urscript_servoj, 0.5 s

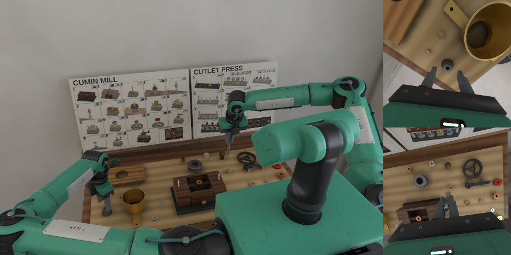R joints 114 25 -113 95 -81 72 69, 640 -90 207, 21 -1 -98, -4 -100 0, 10. L joints 93 69 -104 99 -90 79 -32, 558 449 66, -2 0 -100, -88 -47 2, 52. Torso joints 646. Camera -290 343 932, 80 -23 -55, -27 -96 0
servoj([1.9895, 0.4386, -1.9691, 1.6581, -1.4069, 1.2578, 1.1956]) # right
rq_move(233) # right
servoj([1.6274, 1.1957, -1.8214, 1.7284, -1.5738, 1.3854, -0.5559]) # left
rq_move(134) # left
set_torso([0.646])

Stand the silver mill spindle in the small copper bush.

servoj([2.0245, 0.2396, -1.9219, 1.7066, -1.3664, 1.2651, 1.4306]) # right
rq_move(254) # right
servoj([1.6273, 1.1949, -1.8214, 1.7287, -1.5742, 1.3856, -0.5548]) # left
